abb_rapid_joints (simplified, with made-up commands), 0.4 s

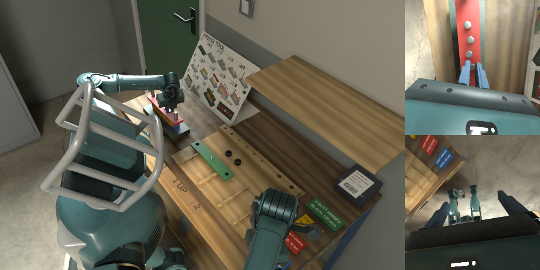R joints 140 43 -109 105 -51 98 -121, 375 -182 337, 0 0 -100, 0 -100 0, 110. L joints 76 118 -84 112 -106 85 -80, 205 630 108, -8 33 -94, 97 22 0, 12. Torso joints 338. Base. Camera 194 -481 1055, 10 70 -71, 99 -14 0
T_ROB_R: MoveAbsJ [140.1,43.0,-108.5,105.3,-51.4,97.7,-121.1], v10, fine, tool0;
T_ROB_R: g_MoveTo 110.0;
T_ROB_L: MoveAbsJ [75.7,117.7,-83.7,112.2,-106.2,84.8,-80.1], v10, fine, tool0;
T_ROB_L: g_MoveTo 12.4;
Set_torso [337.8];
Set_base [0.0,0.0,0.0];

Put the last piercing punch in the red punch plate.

T_ROB_L: MoveAbsJ [75.4,117.4,-83.5,112.1,-106.3,85.3,-80.0], v10, fine, tool0;
T_ROB_L: g_MoveTo 27.4;
Set_base [-0.1,0.2,0.0];
